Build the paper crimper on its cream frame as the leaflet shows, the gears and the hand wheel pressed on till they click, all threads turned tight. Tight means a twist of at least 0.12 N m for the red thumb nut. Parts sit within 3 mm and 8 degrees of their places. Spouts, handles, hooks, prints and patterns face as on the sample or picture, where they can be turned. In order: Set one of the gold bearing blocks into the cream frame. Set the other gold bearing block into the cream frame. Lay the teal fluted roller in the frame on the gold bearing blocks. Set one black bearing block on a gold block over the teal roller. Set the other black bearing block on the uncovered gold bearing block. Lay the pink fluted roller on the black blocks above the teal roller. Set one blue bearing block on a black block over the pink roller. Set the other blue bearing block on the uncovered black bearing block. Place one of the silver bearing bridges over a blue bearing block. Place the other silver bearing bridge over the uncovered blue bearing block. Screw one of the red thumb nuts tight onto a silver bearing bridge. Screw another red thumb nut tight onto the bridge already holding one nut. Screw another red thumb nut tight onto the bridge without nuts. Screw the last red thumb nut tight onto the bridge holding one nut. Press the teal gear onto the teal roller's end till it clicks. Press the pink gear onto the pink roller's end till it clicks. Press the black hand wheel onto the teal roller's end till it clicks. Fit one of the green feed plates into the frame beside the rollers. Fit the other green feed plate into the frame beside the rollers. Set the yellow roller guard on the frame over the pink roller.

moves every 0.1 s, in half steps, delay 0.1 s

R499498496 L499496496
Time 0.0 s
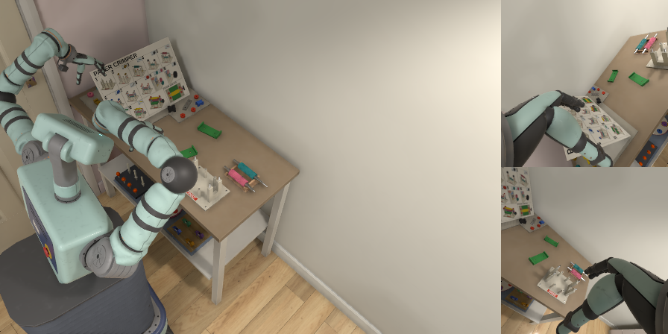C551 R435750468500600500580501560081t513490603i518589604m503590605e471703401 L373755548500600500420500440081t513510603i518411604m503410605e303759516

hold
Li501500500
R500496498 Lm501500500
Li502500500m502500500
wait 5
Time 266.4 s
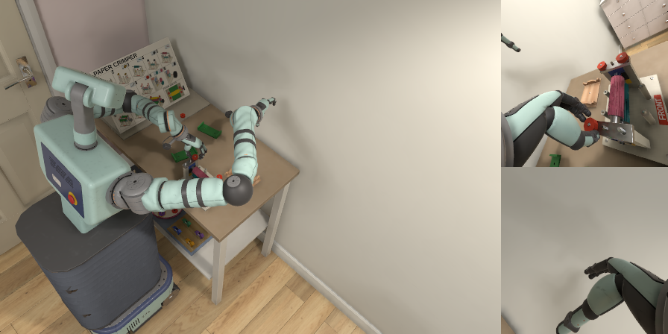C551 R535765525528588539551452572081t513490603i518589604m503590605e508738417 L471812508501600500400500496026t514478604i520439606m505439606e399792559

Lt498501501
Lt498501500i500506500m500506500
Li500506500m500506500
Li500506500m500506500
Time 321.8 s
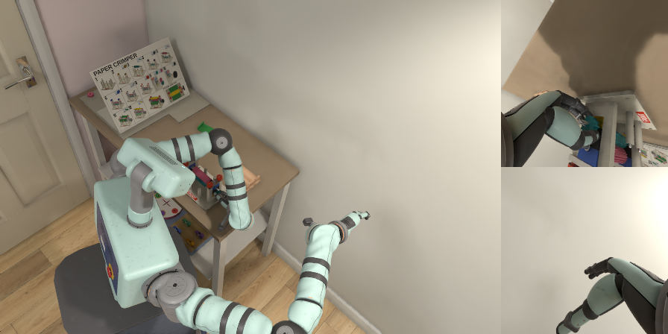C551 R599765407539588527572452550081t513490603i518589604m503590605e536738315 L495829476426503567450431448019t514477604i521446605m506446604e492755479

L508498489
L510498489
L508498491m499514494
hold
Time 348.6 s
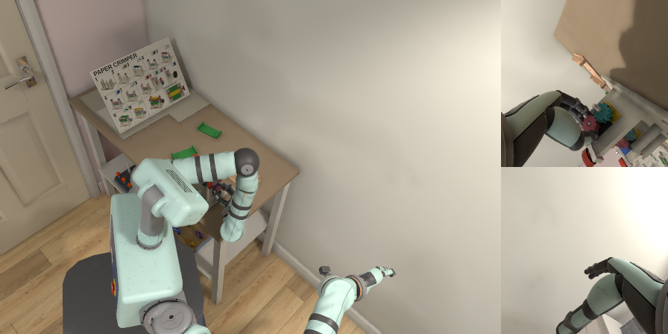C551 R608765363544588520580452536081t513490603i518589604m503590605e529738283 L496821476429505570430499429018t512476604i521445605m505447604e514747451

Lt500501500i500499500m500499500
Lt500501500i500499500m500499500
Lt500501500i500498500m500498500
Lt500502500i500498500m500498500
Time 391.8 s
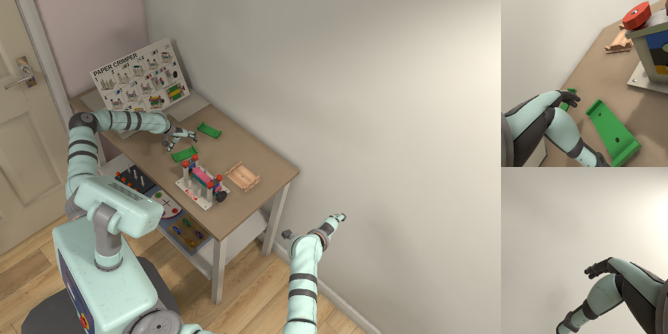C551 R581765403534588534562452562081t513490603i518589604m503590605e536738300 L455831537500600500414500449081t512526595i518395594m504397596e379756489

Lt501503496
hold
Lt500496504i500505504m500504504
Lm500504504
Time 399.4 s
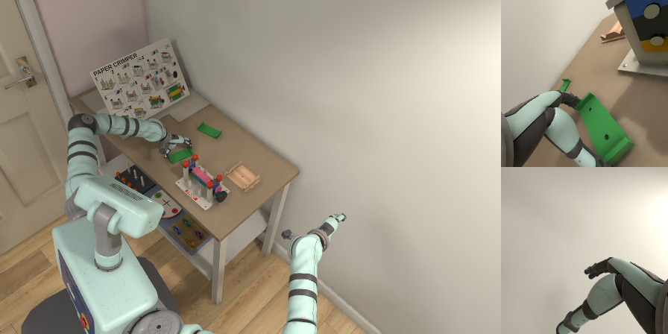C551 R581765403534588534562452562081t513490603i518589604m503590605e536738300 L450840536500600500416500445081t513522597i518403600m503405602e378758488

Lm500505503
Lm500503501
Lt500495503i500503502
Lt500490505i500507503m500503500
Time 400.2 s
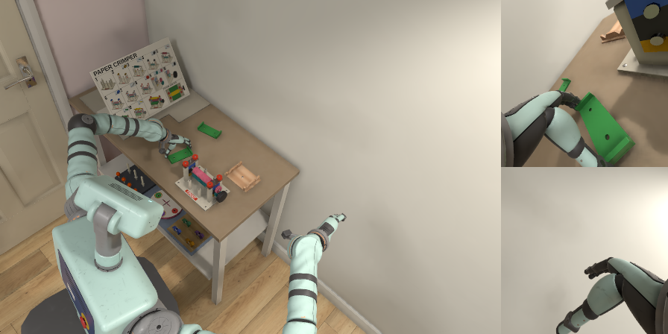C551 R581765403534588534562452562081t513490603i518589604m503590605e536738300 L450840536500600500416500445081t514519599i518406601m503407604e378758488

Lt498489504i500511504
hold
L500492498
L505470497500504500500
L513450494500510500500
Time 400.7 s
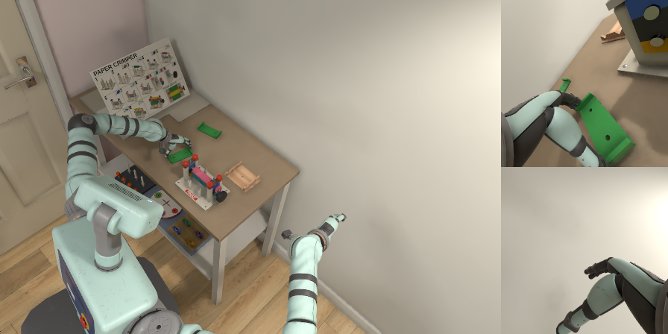C551 R581765403534588534562452562081t513490603i518589604m503590605e536738300 L451839536500600500416500445081t513519599i518406602m503407604e378757488

L531446487500520500500
L548448482500530500500
L552454478500534500500t499490503i499511503
L550462478500534500500
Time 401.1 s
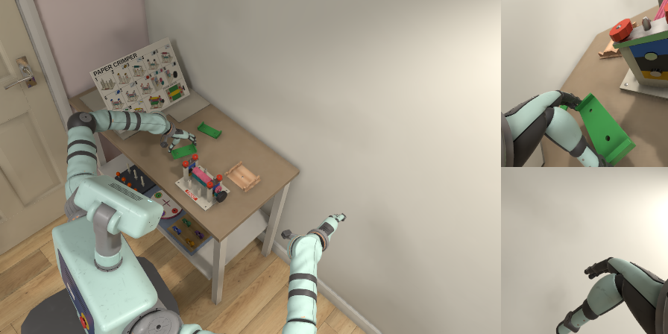C551 R581765403534588534562452562081t513490603i518589604m503590605e536738300 L459828533500600500408500461081t513519599i518406602m503407604e380756489

L546466479500534500500
L544468477500536498500
L544470477500536498500
L544472477500534500500
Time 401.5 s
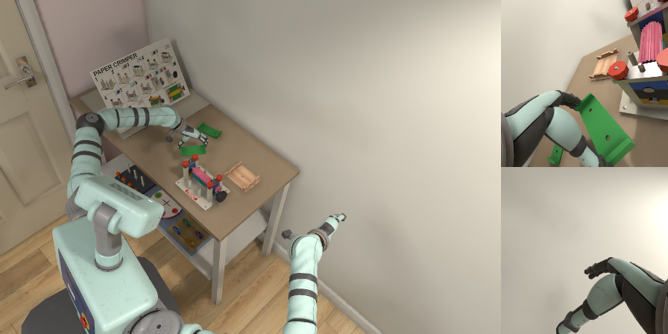C551 R581765403534588534562452562081t513490603i518589604m503590605e536738300 L468822530500600500401500484081t513519599i518406601m503407604e385758490

L543476475500534500500
L541478474500534500500
L541480472500534500500t498491503m501512502e552508503
L541482470500534500500e553506499
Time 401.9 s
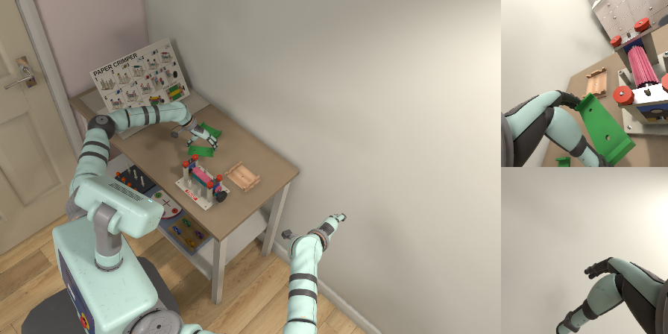C551 R581765403534588534562452562081t513490603i518589604m503590605e536738300 L479817524500600500401500515081t513519599i518406601m503407604e397761491

L540482468500534500500
L538484466500534498500
L537486462500534500500
L532486457500534500500t498492502
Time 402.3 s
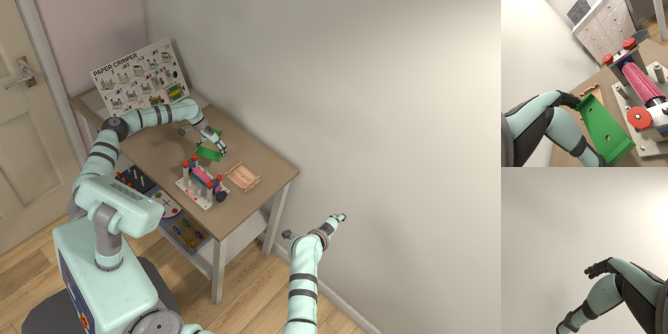C551 R581765403534588534562452562081t513490603i518589604m503590605e536738300 L487814518500600500407500537081t513519599i518407602m504408605e405763491

L522486451500534500500
L509490447500534500500
L490502452500530500500
L476516461500524500500e491522503
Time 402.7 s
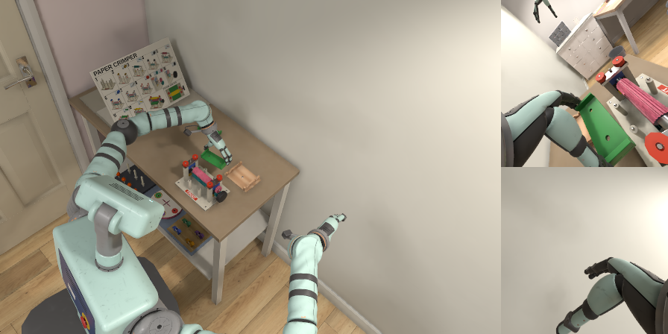C551 R581765403534588534562452562081t513490603i518589604m503590605e536738300 L493812507500600500422500563081t513519599i518407602m504408605e411764490

L476532474500512500500e488526502
L484536485
L491520492
hold
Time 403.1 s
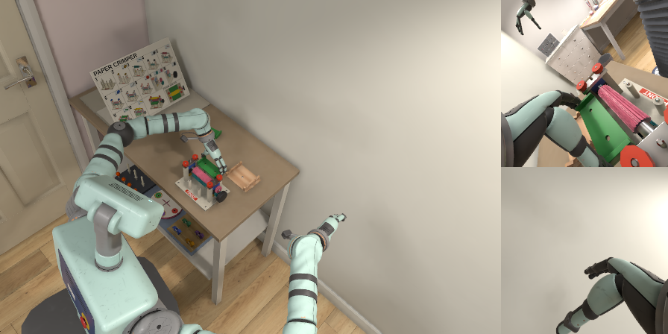C551 R581765403534588534562452562081t513490603i518589604m503590605e536738300 L489819502500600500427500569081t513519599i518407602m504408605e407768491

hold
L498496498500502500500
hold
hold
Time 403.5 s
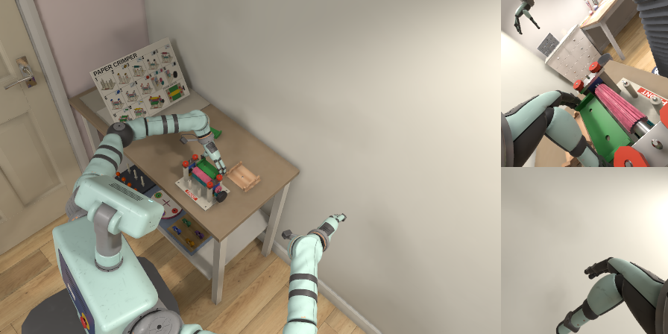C551 R581765403534588534562452562081t513490603i518589604m503590605e536738300 L489819502500600500428500569081t513519599i518407602m504408605e407768491

L500500498498500502500
L502504498
L503504496498502502500i499512504m500512502
L501504496
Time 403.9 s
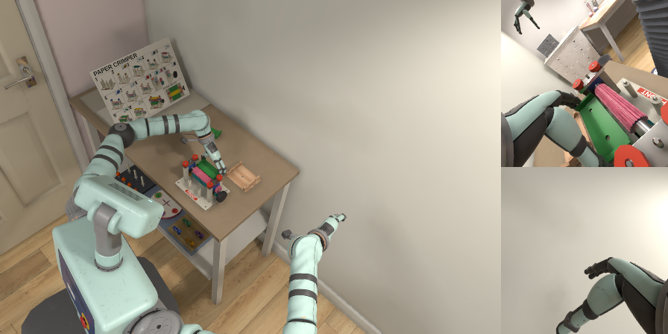C551 R581765403534588534562452562081t513490603i518589604m503590605e536738300 L489820502499600499428500569081t513519599i518407602m504408605e408769490

L498504498498500500500
L498506498
L498506498
L498506498
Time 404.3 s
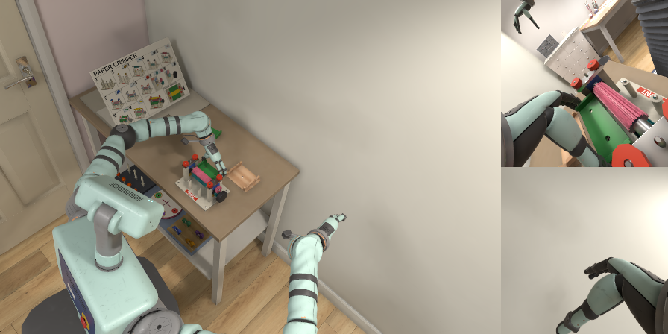C551 R581765403534588534562452562081t513490603i518589604m503590605e536738300 L489822501499600497429501570081t513519598i518407602m503408605e409770490

L498506498
L498504498
hold
hold
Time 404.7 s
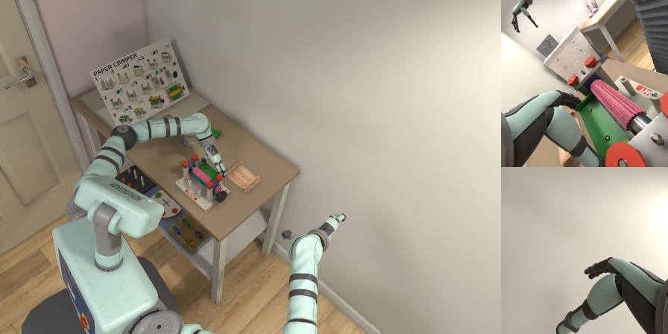C551 R581765403534588534562452562081t513490603i518589604m503590605e536738300 L489824501499600497429501570081t513520598i518407602m503408605e410771490

hold
hold
L498498500
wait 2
Lt501495502i500508502m501508501
Lt500499501i500502501m500502501
Lt500501500i500499500m500499500
L496498497t498501499i500498499m500498499
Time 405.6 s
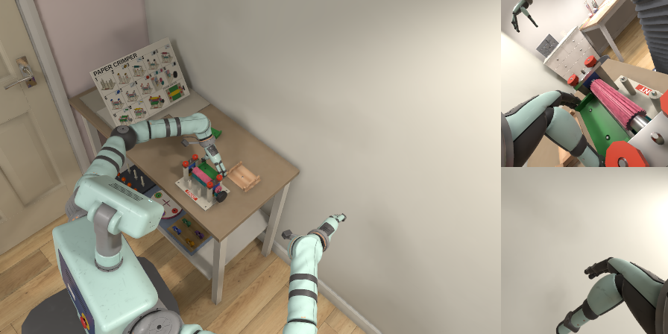C551 R581765403534588534562452562081t513490603i518589604m503590605e536738300 L489824502499600497428501570081t514521598i518406601m503407605e410771490

Lt499501499i500499499
Lt499502498i500498498m500498498
Lt499505496i500495496m500492494
Lt497504496m500492494
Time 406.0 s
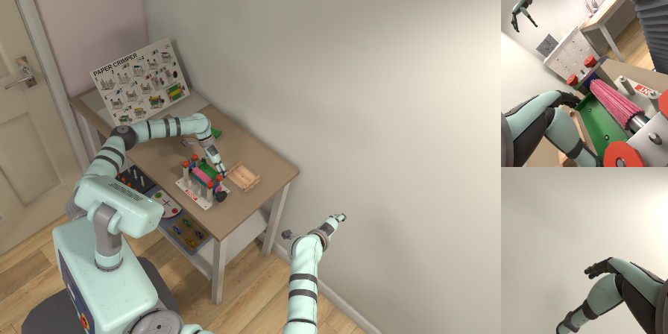C551 R581765403534588534562452562081t513490603i518589604m503590605e536738300 L489824501499600497428501570081t513523597i518403600m503405603e409771490

Lt500501499m500494496
Lt501497501m500498498
Lt502497502
hold
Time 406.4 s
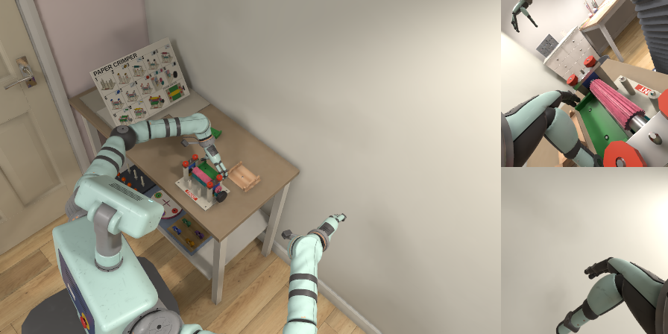C551 R581765403534588534562452562081t513490603i518589604m503590605e536738300 L489824501499600497429501570081t513523595i518399597m503398598e409771490

hold
L507470507t500502499i500497498m500498498
L517446509
L538456482i500498499
L559478453502500502500
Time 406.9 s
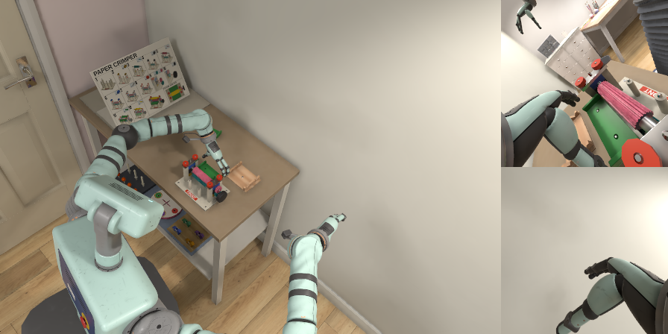C551 R581765403534588534562452562081t513490603i518589604m503590605e536738300 L491819503499600497429501570081t513524595i518397595m503397597e412769490

L573492437504500503500
L579496430504500501500e568496479
L579498430504500501500
L578498432
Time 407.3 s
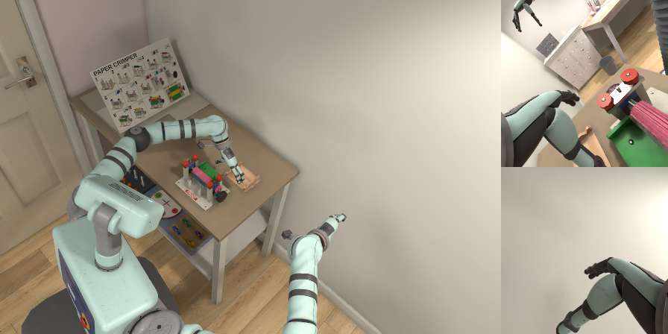C551 R581765403534588534562452562081t513490603i518589604m503590605e536738300 L509817489497600499429498570081t513525595i518397595m503396596e428768485

L579500430
L578500432501498496500
L570502435501498494500
L557504439
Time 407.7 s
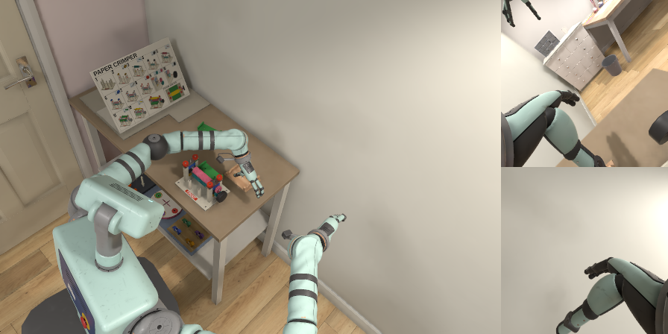C551 R581765403534588534562452562081t513490603i518589604m503590605e536738300 L527817474498600500428498570081t513525595i518397595m503396596e443769476

L535512447499500496500
L513518460e514508486
L500512478
hold
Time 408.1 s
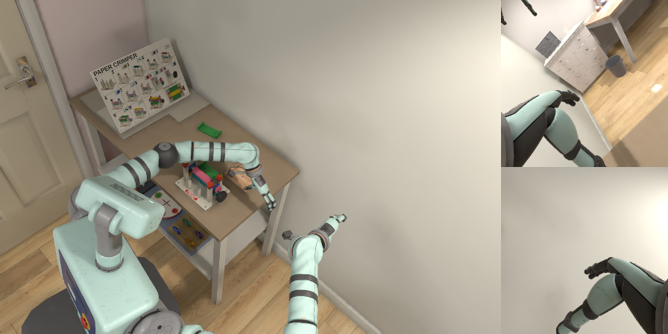C551 R581765403534588534562452562081t513490603i518589604m503590605e536738300 L534820464499600500428500569081t513525595i518397595m503396596e447771473

L496498499
hold
hold
B502505502
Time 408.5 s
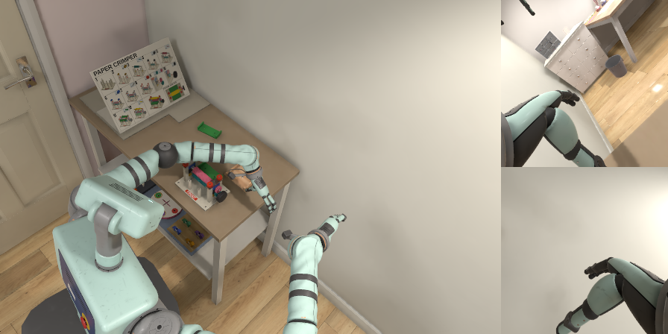C551 R581765403534588534562452562081t513490603i518589604m503590605e536738300 L534821464500600500428500569081t513525595i518397595m503396596e447771473

B505514506
B509524510
B513533513
B516542516
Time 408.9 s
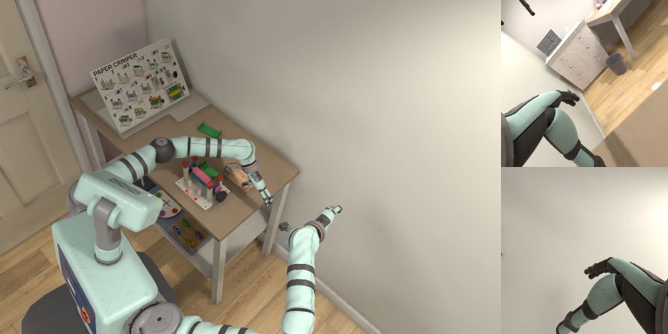C551 R577765417533588535561452563081t513490603i518589604m503590605e535738314 L529821476500600500426500567081t513525595i518397595m503396596e441771484

B518549519
B520554522
B521558523
B522561524
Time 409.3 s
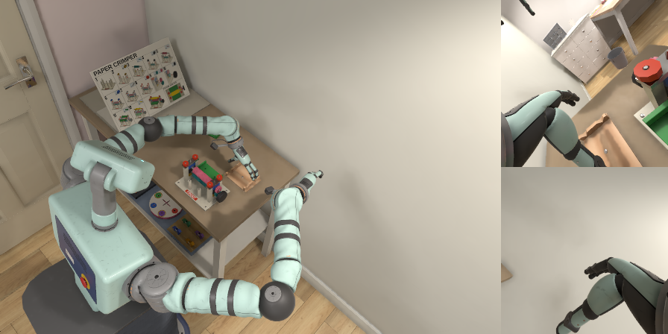C551 R567765447531588536557452567081t513490603i518589604m503590605e532738337 L515821504500600500422500563081t513525595i518397595m503396596e430771502

B523561525
B522560525
B521558523
B520555522
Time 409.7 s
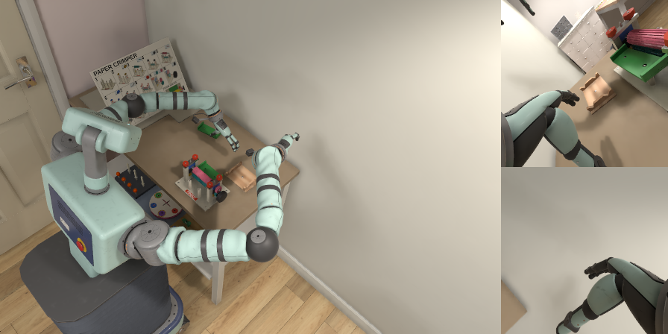C551 R551765487528588538552452571081t513490603i518589604m503590605e524738373 L495821539500600499418500557081t513525595i518397595m503396596e410771531

B518549520
B516541517
B513533513
B509525510
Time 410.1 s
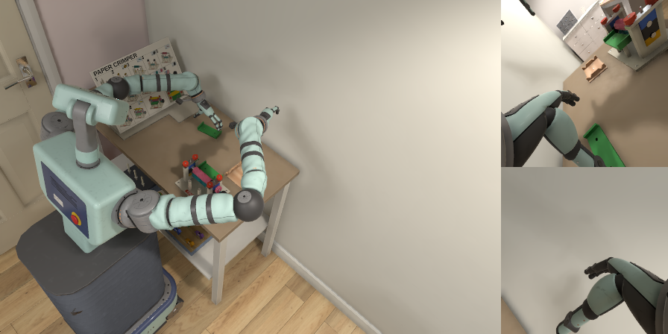C551 R536765518526588540547452574081t513490603i518589604m503590605e515738407 L477821567500600499415501552081t513525595i518397595m503396596e390770556

B505515506
hold
hold
hold
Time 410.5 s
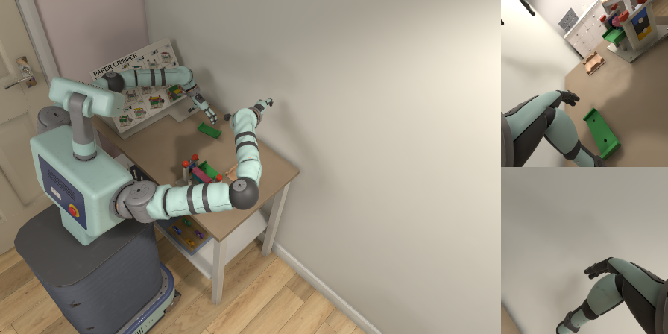C551 R533765523525588540546452575081t513490603i518589604m503590605e513738412 L473821571500600499414501551081t513525595i518397595m503396596e387770560

hold
hold
hold
hold
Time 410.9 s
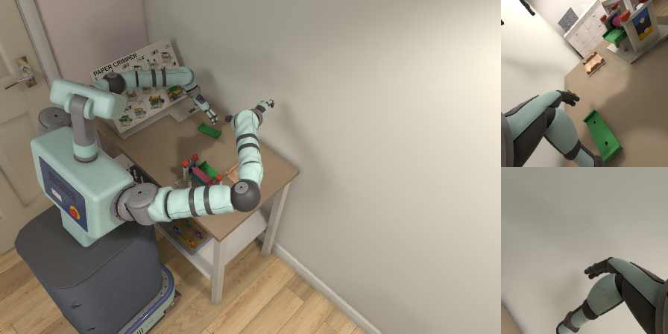C551 R534765522525588541546452575081t513490603i518589604m503590605e513738412 L474821571500600499414500551081t513525595i518397595m503396596e387771559

hold
hold
hold
L509518493t500498501i500502501m500502502
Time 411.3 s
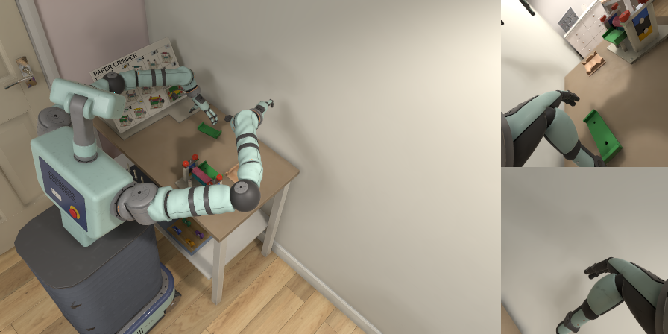C551 R534765522525588541546452575081t513490603i518589604m503590605e513738412 L474821570500600500414500551081t513525595i518397595m503396596e387771559

L522540490t500497502i500503502m500501501
L526544490502498500500t500498501i500502501m500501501
L522536491t500497502i500502501m500501500
L511518494t500492504i500505502m500503501
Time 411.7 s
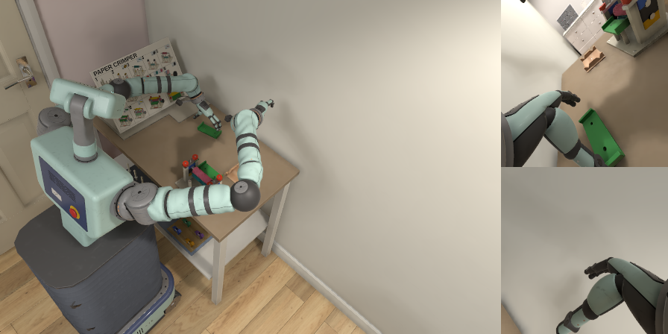C551 R534765522525588541546452575081t513490603i518589604m503590605e513738412 L479829569499600500414500551081t513523596i518399597m503397597e393775555

L501502496t500499500i500501500m500501500
L494496497t500496502i500503502m500502501
Lt500504498i500497499m500499500
Lt500504498
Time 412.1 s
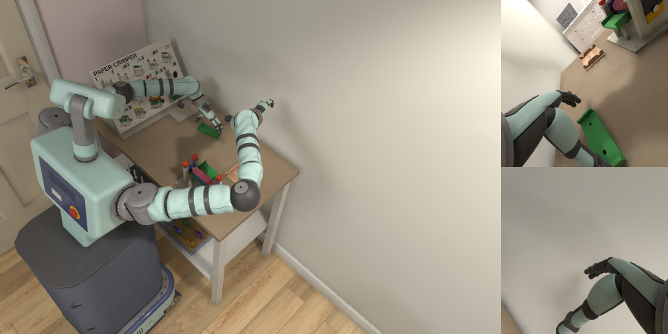C551 R533765522525588541546452575081t513490603i518589604m503590605e513738412 L480831568500600500414500550081t513519598i518402598m503399598e395776554

hold
hold
hold
L494494499
hold
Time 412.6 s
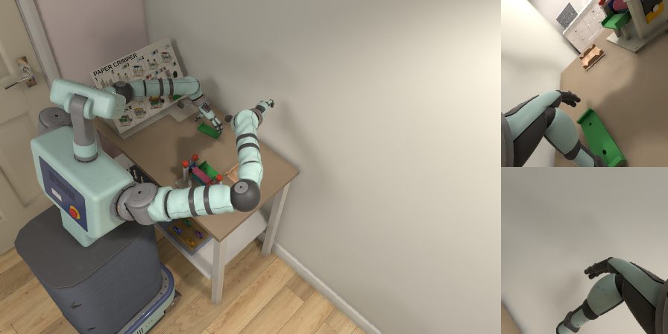C551 R534765522525588541546452575081t513490603i518589604m503590605e513738412 L480831568500600500414500550081t513523596i518399597m503398598e395776554

L496496499
hold
hold
L496510497500498498500t500504497i500496497m500496497
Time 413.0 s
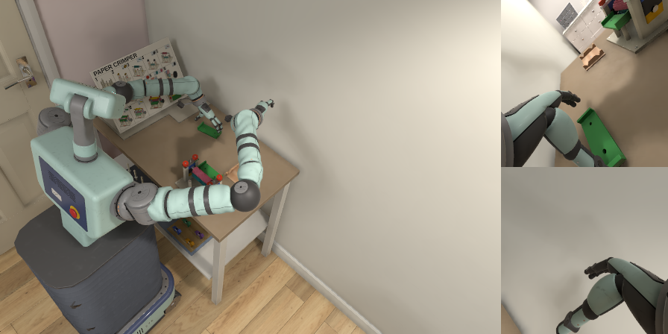C551 R534765522525588541546452575081t513490603i518589604m503590605e513738412 L480831569500600500414500550081t513523596i518399597m503398598e395776554

L496522497
L498524498t500503498m500497498
L498524498498500500500
L496522497
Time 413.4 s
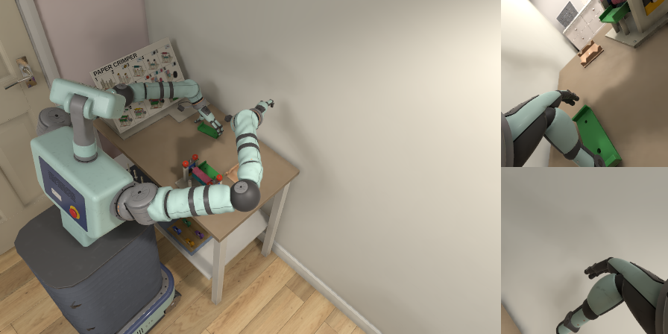C551 R534765522525588541546452575081t513490603i518589604m503590605e513738412 L480836569500600500413500550081t513526594i518395594m503395595e396779553

L494518497
L494508497
hold
hold
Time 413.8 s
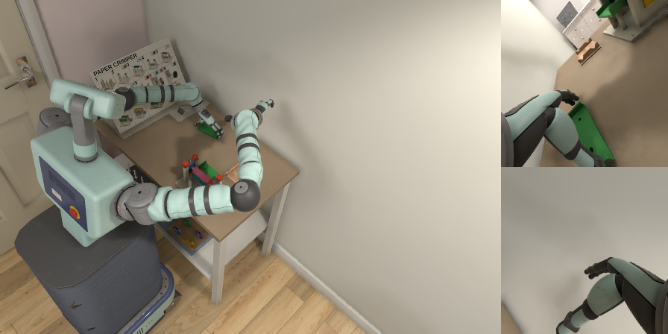C551 R534765522525588541546452575081t513490603i518589604m503590605e513738412 L480840568500600499413501550081t513526594i518395594m503394595e397781551

L496496499t500497502i500502502m500503502
Lt500495504i500505504m500505504
hold
Lt500497502i500506504m500505503
Li500506504m500505504
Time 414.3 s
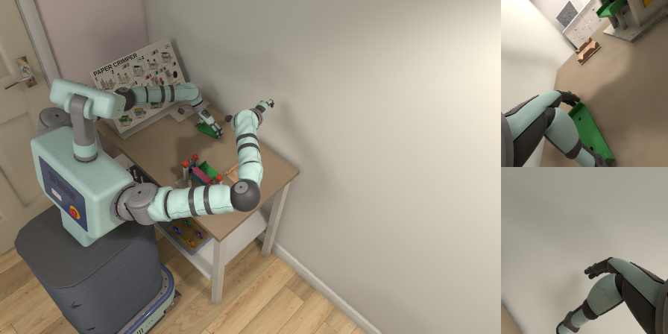C551 R534765522525588541546452575081t513490603i518589604m503590605e513738412 L480840569500600499413501550081t513523597i518399597m503398598e397781551

Lt500498501i500506504m500505504
Lt500498501m500505503
Lt500499501i500501500m500506503
Lt500502498m500507503
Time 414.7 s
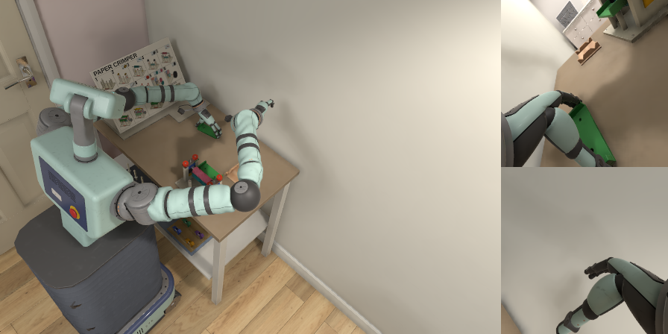C551 R534765522525588541546452575081t513490603i518589604m503590605e513738412 L480840568500600499413501550081t513521598i518403601m503404603e397781551

Lt500498501i500506503m500501500
Lt500491503i500510504m500502500
Lt500484506i500513505m500504500
Lt500484505i500513504m500506500
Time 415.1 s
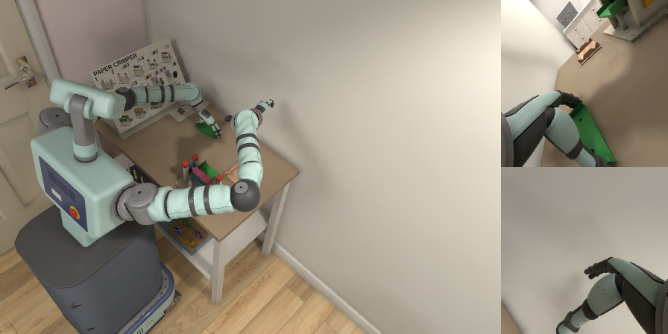C551 R534765522525588541546452575081t513490603i518589604m503590605e513738412 L480840569501600499413501550081t513521598i518405601m503406603e397781551

Lt500486505m500506501
hold
hold
L497470493
L498442486502502500500
